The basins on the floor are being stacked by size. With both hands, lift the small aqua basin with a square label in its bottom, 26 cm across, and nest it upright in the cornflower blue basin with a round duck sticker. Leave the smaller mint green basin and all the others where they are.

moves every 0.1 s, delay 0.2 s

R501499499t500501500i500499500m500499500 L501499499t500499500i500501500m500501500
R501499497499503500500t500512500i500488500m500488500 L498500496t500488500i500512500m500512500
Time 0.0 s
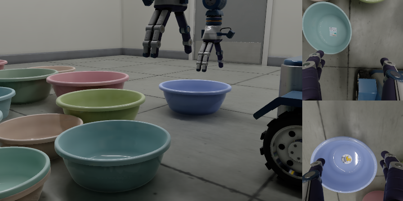C513 R554532529500600500435500424126t500425646i512574647m488574647e607420493 L508510430500600500565500576126t500575645i512426647m488426647e549393386

R501501494498507501500 L494503492502499499500i500512500m500512500
R500503487495515502500t500511499i500489499m500489499 L489506486503497498500t500489500i500511500m500511500
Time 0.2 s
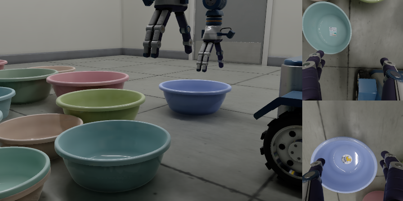C513 R554532529500600500435500424126t500426646i512573647m488573647e607420493 L508510429500600500565500576126t500574646i512427647m488427647e549393387

R500505479492524502500t500507499i500490499m500490499 L484509479504496498500t500493499i500511499m500511499
R501506474490531502500t500506500i500489500m500489500 L480512474504496498500t500494500i500511500m500511500
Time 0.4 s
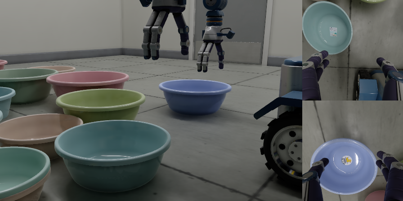C513 R554532527499600498430498429109t500436646i512563647m488563647e607420493 L506511428501600502564498577110t500564646i512437647m488437647e547395384

R501506473489535501500t500506500i500488500m500488500 L479512473505496497500t500494500i500511500m500511500
R500505473488537500500t500506500i500488500m500488500 L479512473505496497500t500494500i500512500m500512500
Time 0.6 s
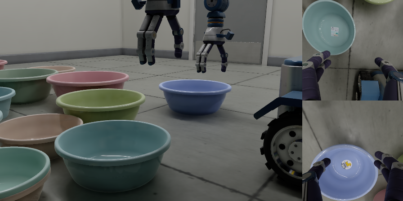C513 R554534522497600492417493445100t500440645i512557646m488557646e607420492 L502514423503600505562494579101t500560646i512443647m488443647e543398377

R500505474487538500500t500507500i500488500m500488500 L479512472504495498500t500493500i500512500m500512500
R500504476487537499500t500508500i500488500m500488500 L479512472504495498500t500492500i500512500m500512500
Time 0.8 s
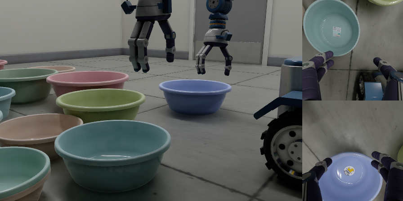C513 R554535518494599487408490462092t500442646i512552647m488552647e607420491 L499516419505600508560491580093t500558646i512448647m488448647e539403368

R500503479488537498500t500509500i500488500m500488500 L479511472504496497500t500491500i500512500m500512500
R500503481488537497500t500509500i500495500m500495500 L480511472504496497500t500491500i500511500m500511500
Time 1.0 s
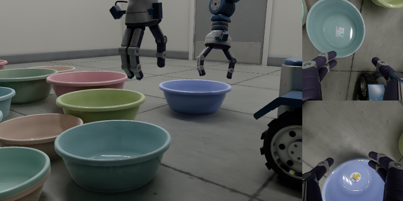C513 R553536511489597479401488498079t500447646i512543647m488543647e606419490 L493519412507599513556485582079t500553646i512457647m488457647e536409360

R500503482488536497500t500509500i500495500m500495500 L481510473505496498500t500491500i500505500m500505500
R500502484488537496500t500509500 L480511473505495498500t500491500i500504500m500504500
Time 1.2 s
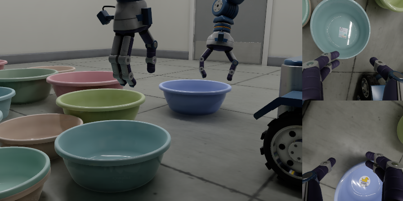C513 R553537507484595474404491526067t500453646i512536647m488536647e606419489 L488522407509598517553481582068t500548646i512463647m488463647e534415354

R500502486488537495500t500500499i500499500m500499500 L480512473504495497500t500489500
R501502488488536495500t500506499i500493499m500493499 L481511474504496497500t500498500i500504500m500504500
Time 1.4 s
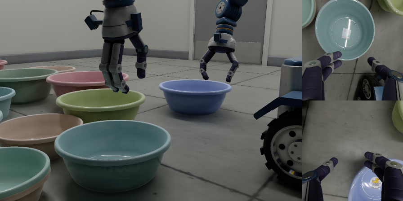C513 R553538503479593471415497552060t500458646i512535647m488535647e606419489 L484525401510597521550476583059t500543646i512467647m488467647e533420349

R501502490488536495500t500505500i500499500m500499500 L480510474505496498500t500491498i500509498m500509498
R501501492488536495500t500505500 L480510474505496498500t500496499i500503499m500503499
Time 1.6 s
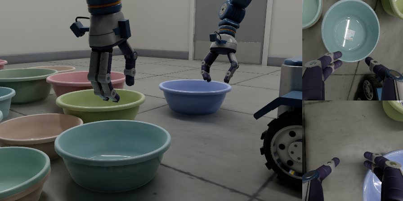C513 R552538500474592469432506573057t500460645i512534647m488534647e606418488 L479527396512596525546472584051t500537646i512468647m488468647e532424347

R502502493487536494500i500499500m500499500 L480511474504495498500t500489498i500506499m500506499
R504502494487536494500t500501500i500501500m500501500 L480512474504495498500t500500501i500496501m500496501
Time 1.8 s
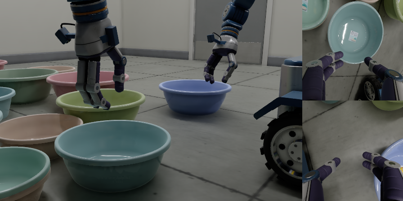C513 R552539499470590469454515588050t500464645i512531646m488531646e606418487 L475530391513595529543468584044t500534645i512473646m488473646e531428346

R504503496488536494500i500501500m500501500 L481512474504496497500t500501501
R505502498488536494500 L483515478504496497500i500495501m500495501
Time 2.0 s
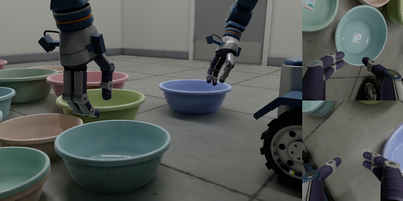C513 R552539498465588469480526595050t500465645i512532646m488532646e606418486 L470533385514593533540464585038t500529644i512474646m488474646e529432348

R506503499488536494500 L485519482504496498500
R506505499489532494500 L491522490503497499500
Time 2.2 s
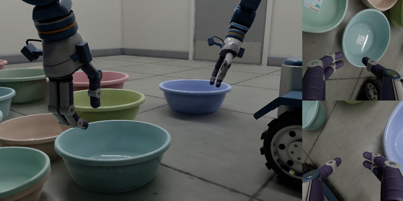C513 R553540497462588471500532595050t500465645i512532646m488532646e606417486 L467535381515592535537462585042t500531645i512472646m488472646e526437351

R506509500489531494500 L497525498502498500500
R505513500492523496500 L501522503501499500500
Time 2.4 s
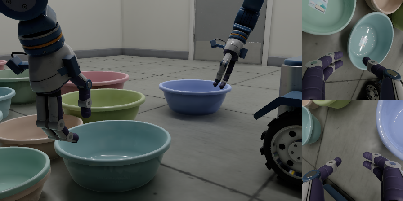C513 R554541497458587474533541585050t500465645i512533646m488533646e606417485 L462540377516591539533458584045t500532646i512470647m488470647e524443355

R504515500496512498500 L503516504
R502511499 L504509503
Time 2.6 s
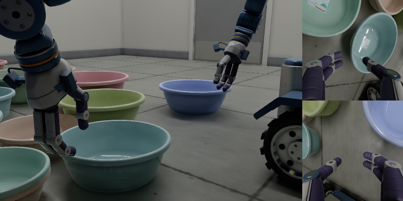C513 R555543498456587477552546572050t500465645i512533646m488533646e605418485 L462546377516590540532456584045t500532646i512469647m488469647e522450359

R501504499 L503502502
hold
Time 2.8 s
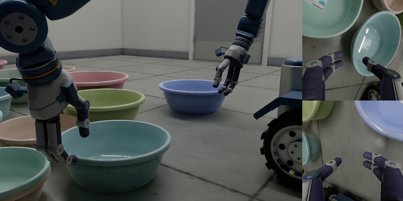C513 R556547498456587478556546568050t500465645i512533646m488533646e604420486 L462549378516590541532456584045t500532646i512469647m488469647e522453361

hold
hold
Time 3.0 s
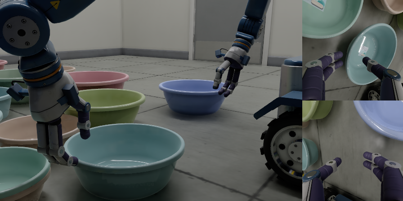C513 R556547498456587478556546568050t500465645i512533646m488533646e604421486 L462550378516590541532456584045t500532646i512469647m488469647e521454361

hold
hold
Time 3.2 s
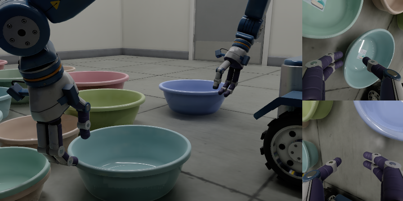C513 R556547498456587478556546568050t500465645i512533646m488533646e604421486 L462550378516590541532456584045t500532646i512469647m488469647e521454361

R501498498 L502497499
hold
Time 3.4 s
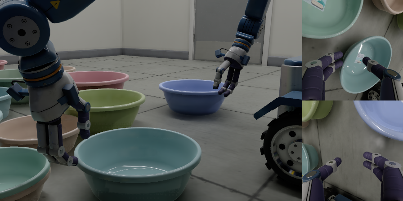C513 R556547498456587478556546569050t500465645i512533646m488533646e604421486 L462550378516590541532456584045t500532646i512469647m488469647e521454361

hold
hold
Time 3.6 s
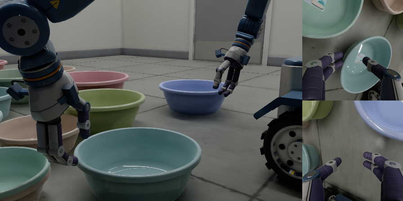C513 R556547498456587478556546569050t500465645i512533646m488533646e604421486 L462550378516590541532456584045t500532646i512469647m488469647e522454361

L505497497500501500500
L508496492501503500500
L512496486501505500500
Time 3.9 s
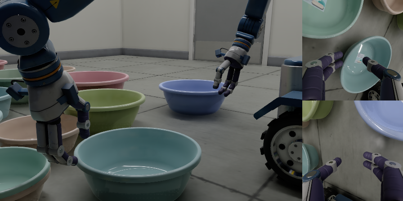C513 R556547497456587478556546569050t500465645i512533646m488533646e604421486 L462550378516590541532456584045t500532646i512469647m488469647e521454361

L515497481501508500500
L517498477501509500500
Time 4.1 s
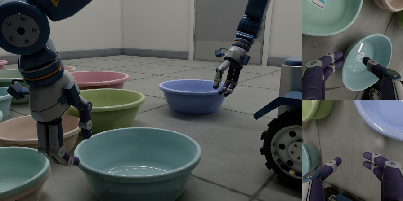C513 R556547497456587478556546569050t500465645i512533646m488533646e604421486 L463549376517590541535456583045t500532646i512469647m488469647e522453360

L517499478500509500500
L513500483500507499500
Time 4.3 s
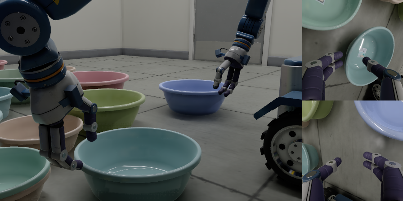C513 R556547497456587478556546569050t500465645i512533646m488533646e604421486 L466549372520589540540455580045t500532646i512469647m488469647e522452357

L509500489500504499500
L506500495500502500500
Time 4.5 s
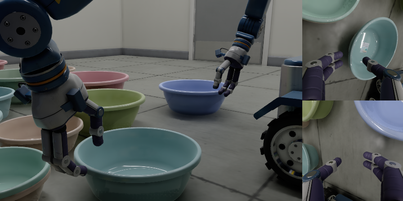C513 R556547497456587478556546569050t500465645i512533646m488533646e604421486 L469549367522589539545455577045t500532646i512469647m488469647e523451354

hold
L502498500
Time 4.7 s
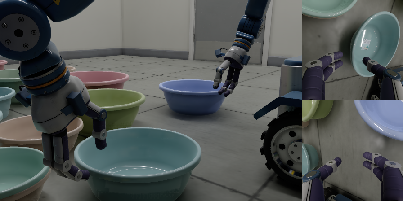C513 R556547497456587478556546569050t500465645i512533646m488533646e604421486 L471550365524589539546454576045t500532646i512469647m488469647e524452353

hold
hold
hold
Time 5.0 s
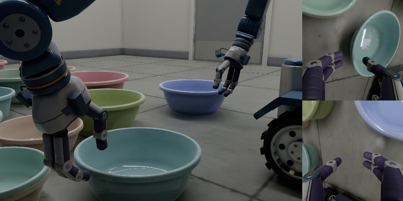C513 R556547497456587478556546569050t500465645i512533646m488533646e604421486 L471550365524589539547454576045t500532646i512469647m488469647e524452352

L503501501t500495500i500505500m500505500
L504505503
L505510505t500495500i500505500m500505500
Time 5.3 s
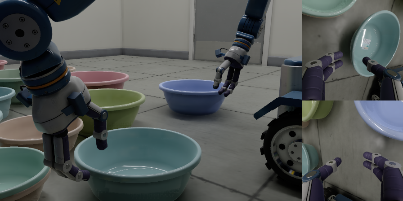C513 R556547497456587478556546569050t500465645i512533646m488533646e604421486 L471550365524589539547455576045t500532646i512469647m488469647e524452352

L506514507t500495500i500505500m500505500
L506516507t500495500i500505500m500505500
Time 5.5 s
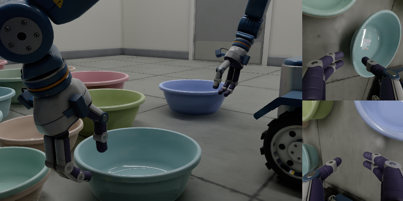C513 R556547497456587478556546569050t500465645i512533646m488533646e604421486 L471551366524589539546455576039t500529646i512472647m488472647e524453353

L506515507t500495500i500505500m500505500
L505511506t500495500i500505500m500505500
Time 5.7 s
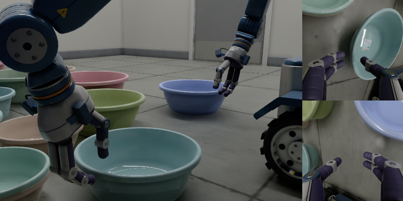C513 R556547497456587478556546569050t500465645i512533646m488533646e604421486 L472555367524589539547455576034t500526646i512475647m488475647e523454355

L505507504t500495500i500505500m500505500
L503503502t500495500i500505500m500505500
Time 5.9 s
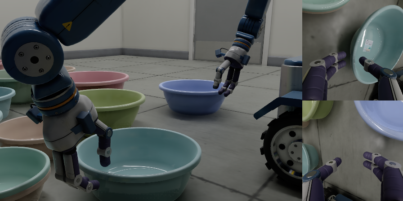C513 R556547497456587478556546569050t500465645i512533646m488533646e604421486 L473558369524589539546455576028t500523645i512478647m488478647e523456356

Lt500495500i500505500m500505500
Lt500495500i500505500m500505500
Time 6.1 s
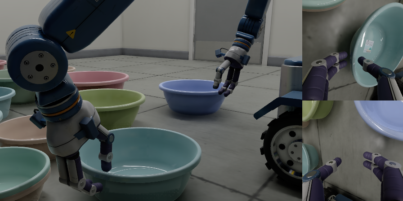C513 R556547497456587478556546569050t500465645i512533646m488533646e604421486 L473560370524589539547454576022t500520645i512480647m488480647e522457357

Lt500495500i500505500m500505500
Lt500495500i500505500m500505500
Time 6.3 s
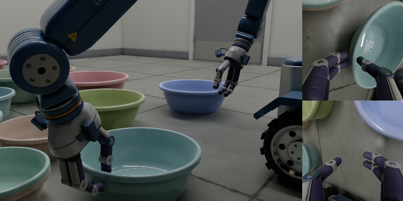C513 R556547497456587478556546569050t500465645i512533646m488533646e604421486 L473561370524589539546455576017t500517645i512483647m488483647e522458358

Lt500495500i500505500m500505500
Lt500495500i500505500m500505500
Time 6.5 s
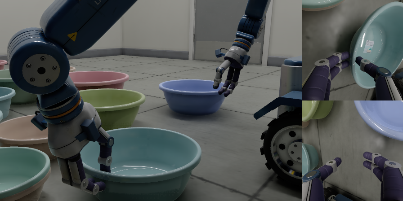C513 R556547497456587478556546569050t500465645i512533646m488533646e604421486 L473561370524589539547455576011t500514645i512486647m488486647e522458358

Lt500501500i500505500m500505500
Lt500502500i500506500m500506500
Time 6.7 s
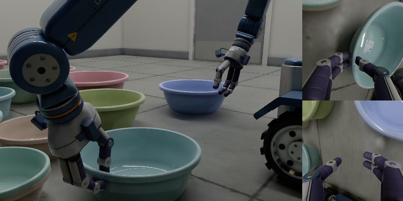C513 R556547497456587478556546569050t500465645i512533646m488533646e604421486 L473561370524589539547455576006t500512646i512489647m488489647e522457358

Lt500496499i500502499m500502499
Lt500490497i500503498m500503498
